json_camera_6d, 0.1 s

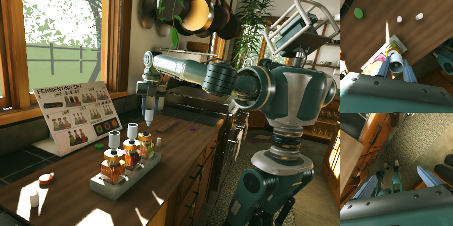R 554 -99 1343, -11 95 28, 90 -3 44, 110. L -83 -1 857, -11 95 29, 98 6 18, 33. Base. Camera 476, 11 -95 -28
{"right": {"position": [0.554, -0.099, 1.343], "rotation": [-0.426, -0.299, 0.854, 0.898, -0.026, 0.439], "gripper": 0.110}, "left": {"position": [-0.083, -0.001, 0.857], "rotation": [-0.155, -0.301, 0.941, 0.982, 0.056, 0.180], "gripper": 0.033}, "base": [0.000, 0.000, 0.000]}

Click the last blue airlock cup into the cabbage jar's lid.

{"right": {"position": [0.554, -0.100, 1.343], "rotation": [-0.426, -0.300, 0.854, 0.898, -0.027, 0.438], "gripper": 0.110}, "left": {"position": [-0.088, 0.012, 0.843], "rotation": [-0.155, -0.296, 0.943, 0.982, 0.059, 0.180], "gripper": 0.024}, "base": [0.000, 0.000, 0.000]}
